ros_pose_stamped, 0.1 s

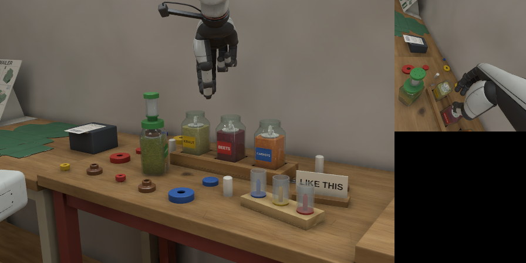R 551 -400 221, 6 1 -100, 96 26 6, 29, tips 22 41 176, 34 91 178, 9 91 178, -14 57 94, -30 55 85. Base. Camera -568 -695 393, 93 27 -24, 27 -96 -3
pose: {position: {x: 0.5508, y: -0.4004, z: 0.2210}, orientation: {x: 0.609, y: 0.792, z: 0.023, w: 0.023}}
gripper: {position: 0.0292}
thumb: {thumb_x: 0.0215, thumb_y: 0.0406, thumb_z: 0.1765}
index: {index_x: 0.0338, index_y: 0.0909, index_z: 0.1780}
middle: {middle_x: 0.0091, middle_y: 0.0912, middle_z: 0.1777}
ring: {ring_x: -0.0138, ring_y: 0.0574, ring_z: 0.0939}
little: {little_x: -0.0300, little_y: 0.0552, little_z: 0.0845}
base: {forward: 0.0000, left: 0.0000, turn_left: 0.000}

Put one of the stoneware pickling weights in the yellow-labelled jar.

pose: {position: {x: 0.5370, y: -0.3509, z: 0.2401}, orientation: {x: 0.599, y: 0.800, z: 0.025, w: 0.016}}
gripper: {position: 0.0286}
thumb: {thumb_x: 0.0216, thumb_y: 0.0410, thumb_z: 0.1765}
index: {index_x: 0.0338, index_y: 0.0910, index_z: 0.1780}
middle: {middle_x: 0.0091, middle_y: 0.0913, middle_z: 0.1777}
ring: {ring_x: -0.0139, ring_y: 0.0575, ring_z: 0.0941}
little: {little_x: -0.0296, little_y: 0.0551, little_z: 0.0844}
base: {forward: -0.0001, left: 0.0000, turn_left: 0.000}
